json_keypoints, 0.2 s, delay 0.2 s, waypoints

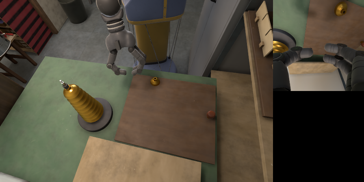R 677 -168 1112, 44 12 -89, 5 99 16, 25, tips 0 -24 158, 15 23 160, -15 23 160. Base. Camera 1039 -103 1624, -47 -7 -88, 5 99 -10
{"arm": {"points": [624.3, -182.4, 1218.3, 676.0, -190.5, 1108.1, 678.5, -146.4, 1115.0], "thumb": [0.0, -24.2, 158.1], "index": [15.2, 23.1, 159.8], "middle": [-15.2, 22.9, 160.2]}, "base": [0.0, 0.0, 0.000]}

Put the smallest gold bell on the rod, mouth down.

{"arm": {"points": [591.7, -80.3, 1133.4, 643.4, -87.8, 1023.0, 646.3, -43.5, 1030.6], "index": [15.2, 23.8, 160.7], "middle": [-15.2, 22.1, 160.0]}, "base": [0.1, 0.1, 0.001]}
